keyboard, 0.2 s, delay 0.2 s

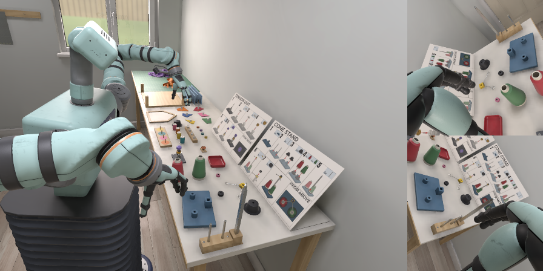R -58 366 392, 0 100 0, 67 0 74, 81, tips 13 -10 103, 20 89 104, 6 90 105. L -80 366 1051, 0 100 0, -72 0 69, 81, tips 13 10 103, 18 -89 104, 3 -90 105. Base. Camera 701, 4 46 89, 100 -8 0

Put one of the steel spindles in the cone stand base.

R> d15 f21 w17 q3 x15 thumb 0 9 1 index 0 -11 1 middle 0 -9 0 L> a1
